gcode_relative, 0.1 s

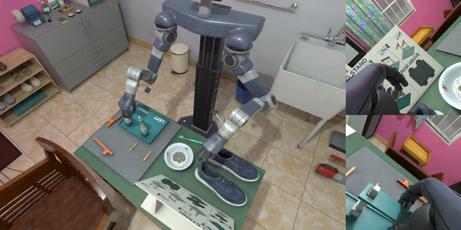R 514 -181 190, 0 0 -100, 100 -4 0, 27, tips 15 25 124, 23 67 125, 6 67 125, -10 43 56, -22 42 51. L 522 290 202, 24 -9 -97, -91 33 -26, 48, tips 15 -15 124, 24 -78 125, 6 -78 125, -10 -40 66, -21 -39 60. Base. Camera 908 411 1039, -48 -36 -80, -55 84 -5

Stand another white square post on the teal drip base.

T1 G91 G1 X-0.1 Y0.1 Z-10.8 A0.0 B0.0 C0.0 S12.0
T2 G91 G1 X0.0 Y0.0 Z0.0 A0.0 B0.0 C0.0 S48.2
